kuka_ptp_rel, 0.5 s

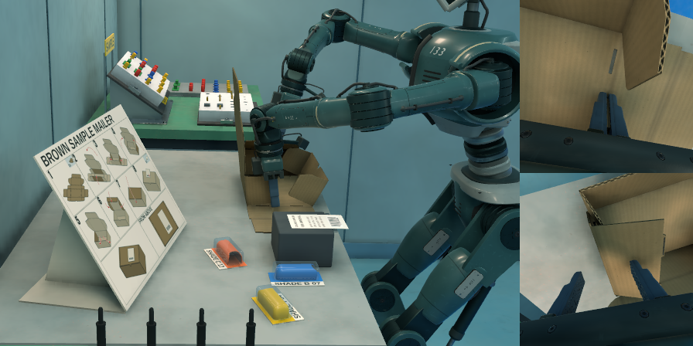R joints 103 39 -110 110 84 -64 73, 476 -121 915, 26 12 -96, -1 99 12, 68. L joints 83 26 -101 77 94 -80 53, 497 127 816, -15 -1 -99, -4 100 0, 2. Torso joints 358. Base. Camera 641 1765 1398, -6 -95 -30, -100 5 4

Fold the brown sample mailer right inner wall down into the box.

R: PTP_REL {A1 -0.26, A2 -3.33, A3 -0.33, A4 -1.09, A5 3.23, A6 -4.98, A7 20.56}
R: GRIP(82.0)
L: PTP_REL {A1 -0.15, A2 0.00, A3 -0.05, A4 -0.09, A5 -0.08, A6 0.17, A7 -0.08}
L: GRIP(0.0)
SET_torso({t1 1.6})
